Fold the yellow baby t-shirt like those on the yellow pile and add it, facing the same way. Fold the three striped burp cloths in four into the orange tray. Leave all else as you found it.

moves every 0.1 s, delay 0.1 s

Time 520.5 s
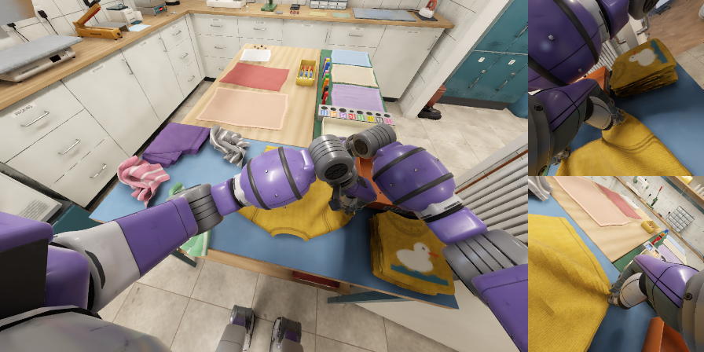C553 R558622356500600500485500599000t517538625i522552626m503546623r487547621e590578263 L556612304500600500400500495000t513454623i522453624m506447627r488453622e463586291

R501496503500497500500
Rt504541477
hold
R500500500
Rt504542477i496473486m502491496
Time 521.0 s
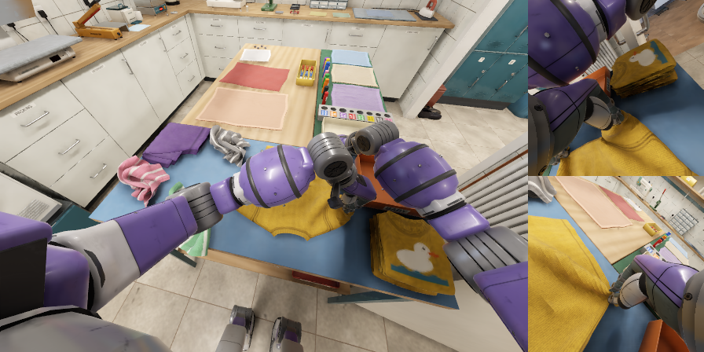C553 R558621357500600500483500598000t517538625i522552626m503546623r487547621e590577263 L556611304500600500400500496000t513454623i522453624m506447627r488453622e463586291

hold
R500500500500498500500 L500499500
R501497502500493500500t504542476i496472486 L497495501500502500500
R502494504500488500500m502491495 L494491502500504500500
R501492505500485500500 L491489503500505500500
R499492505500484500500t504543476m502491495 L491489503500505500500
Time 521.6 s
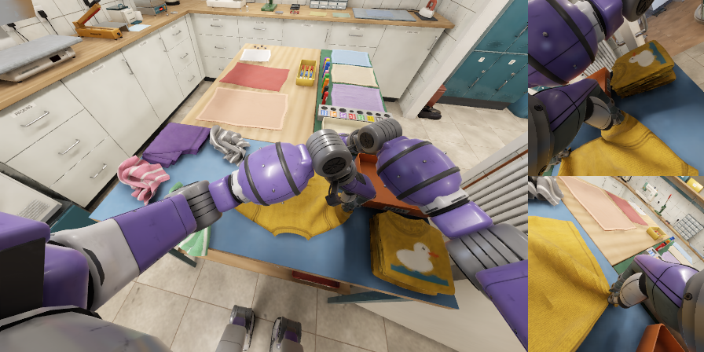C553 R558620357500600500474500596000t517538625i522552626m503545624r487547621e590575264 L555610305500600500400500498000t513454623i522453624m506447627r488453622e462585292

R497493505500484500500 L490490503500505501500
R496494505500484500500 L489492504499505501500
R495495505500484500500 L489493505499505500500
R494495505500484500500 L489493506500505500500
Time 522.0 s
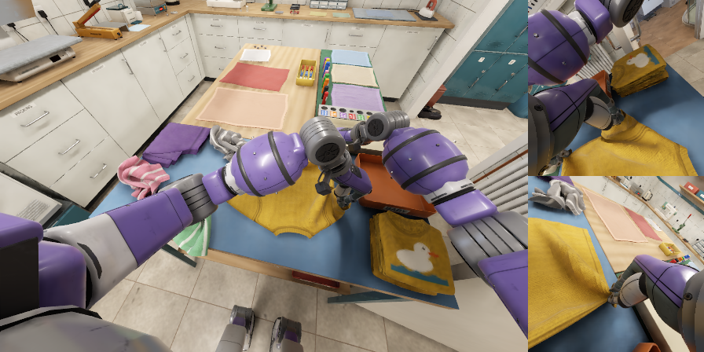C553 R557617360500600500452500588000t517538625i522552626m504545624r487547621e590571268 L551605306500600500400500506000t513454623i522453624m506447627r488453622e460583295

R493496505500485500500i496472485 L488494506500505500500
R493497504500486500500 L488495506500505500500
R492497504500491500500 L488496506500505500500
R492498504 L487497506500505500500
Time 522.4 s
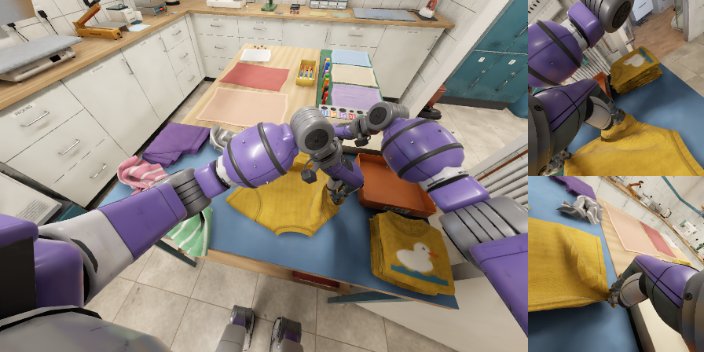C553 R555615361500600500433500575000t517539625i522553626m504545624r487547621e587569273 L546603309500600500401500513000t513454623i522453624m506447627r488453622e456582297

R492498504 L487498506500504500500
R493498503 L488498506500504501500
R495499501 L493498503
L498499501
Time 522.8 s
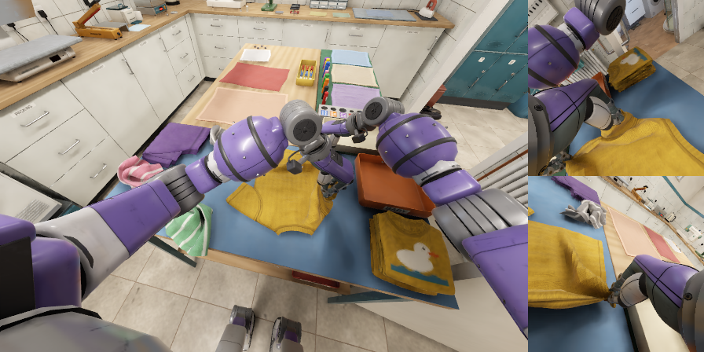C553 R551614363500600500431500573000t517539625i522553626m504545624r487547621e584568275 L540602311500600500402500519000t513454623i522453624m506447627r488453622e452580298

R500501500
hold
hold
R497500498499500499500 L493501499499502498500
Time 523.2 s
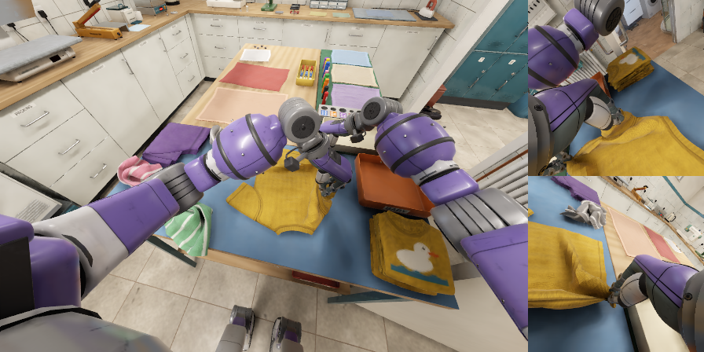C553 R551614363500600500432500573000t517539625i522553626m504545624r487547621e584568275 L540601311499600500402499520000t513454623i522453624m506447627r488453622e452580298

R494500495499501499500 L486502498498503496500
R492501494499501499500 L482503498498504495500
R493502494498501499500 L482504498498504495500
R493501496498501498500 L484505498498504495500
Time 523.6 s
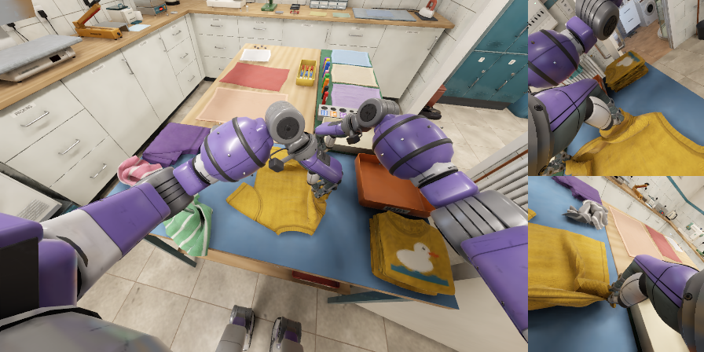C553 R549615361502600499432502574000t517539625i522553626m504545624r487547621e585568275 L534602311505600498403505525000t513454623i522453624m506447627r488453622e447582297

R492501496498502498500 L484506499498504495500
R492501496 L484507499498504495500
R492503496498501499500 L484508500498504495500
R492503497498501499500 L485510500498504495500
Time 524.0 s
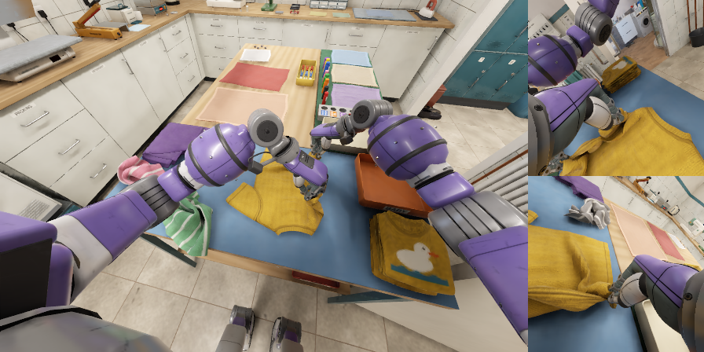C553 R545615359504600495434506575000t517539625i522553626m504545624r487547621e584569275 L527605310513599494406514531000t513454623i522453624m506447627r488453622e437585292

R492503498498501499500 L486511501498504495500
R492503498499501499500 L487511502498504495500t508467480
R492504498499502498500 L487512502498504495500
R492504498498502498500 L488512502498504495500
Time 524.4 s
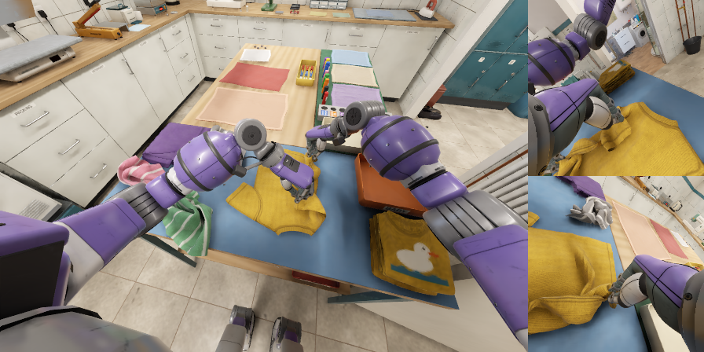C553 R542616358505600494436508576000t517539625i522553626m504545624r487547621e582570275 L522609310520598491409521535000t512451622i521455624m506447627r488453622e433586289

R491504499 L488513502498504496500t503506502i500495501m498502498r500496500
R492504500498501499500 L490513503499504496500
R492505500498501499500 L490514503499504495500t504490496i499505497m499507495
R492505501499501499500 L491514503498503495500t507471485i497518492m501513493
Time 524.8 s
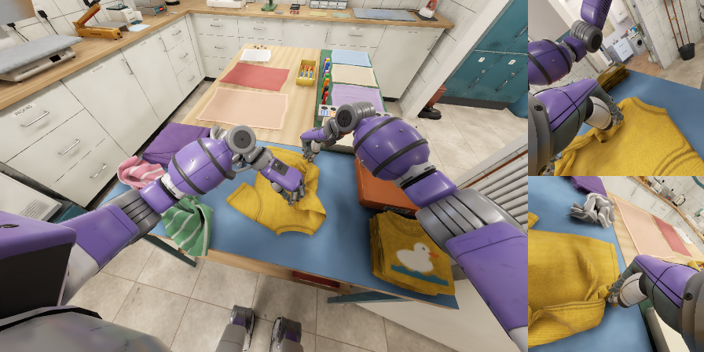C553 R539618358507599491437512577000t517539625i522553626m504545624r487547621e580570276 L518614311526596488413528540000t512454623i522450625m504447627r488450622e429587286

R493505501499501498500 L491514503498503495500t506475488i498515493m501511494
R496503500 L495508502t504487494i499508497m500508496
L498503501t502499499i501500500m499504498
Lt502505501i501497501m500503499
